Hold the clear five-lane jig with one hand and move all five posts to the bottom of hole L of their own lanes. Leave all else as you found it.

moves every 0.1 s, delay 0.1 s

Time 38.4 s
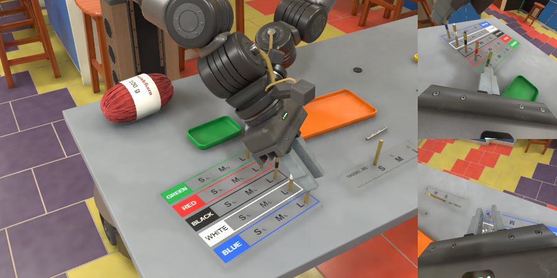C538 R540615372560574470455500411020e450547429 L517625405472549417405500532000e577559500

R490462505500500500540 L502485506
R478467512500500500540e464467488 L504473513
R465472518500500500540e452467487 L507467521500500500540
R458475522500500500540 L508463526500500500540
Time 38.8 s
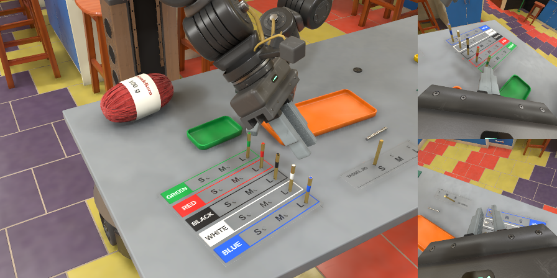C538 R533601375560574469455500411027e441535426 L518618408472550418405500532000e580554501

R456476522500500500540 L509463526500500500540
R458478521501500500540 L508464524500500500540
R464482518501500500540 L507471521500500500540e513473513
R473486514501499500532 L505478515500500500540e508478509
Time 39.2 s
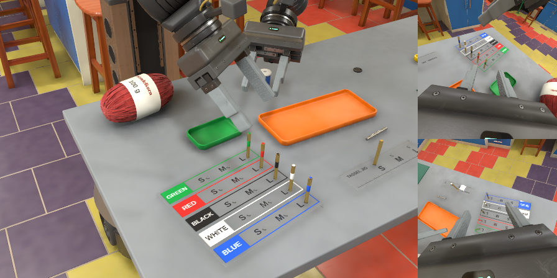C538 R516591384560574469454500411085e418524422 L522603419472550418405500532051e590542508

R484492509 L503487509500500500540e505488506
R494498504 L502495503501500500538e502496502
hold
hold
